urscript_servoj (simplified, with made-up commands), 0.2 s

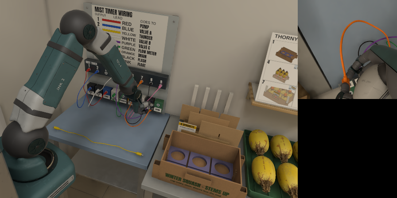R joints 6 31 115 -3 -133, 637 -97 156, 76 -52 -39, -1 59 -81, 3, tips 18 34 107, 19 58 108, 7 45 62. Torso joints 705. Camera -190 -500 779, 76 39 -52, 50 -86 9
servoj([0.1074, 0.5386, 2.0109, -0.0502, -2.3251])
rq_move(248)
set_thumb([0.018, 0.034, 0.107])
set_index([0.019, 0.058, 0.108])
set_middle([0.007, 0.045, 0.062])
set_torso([0.705])

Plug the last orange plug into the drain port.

servoj([0.0877, 0.6581, 1.8701, -0.0129, -2.3835])
rq_move(255)
set_thumb([0.020, 0.051, 0.096])
set_index([0.022, 0.042, 0.098])
set_middle([0.007, 0.045, 0.063])
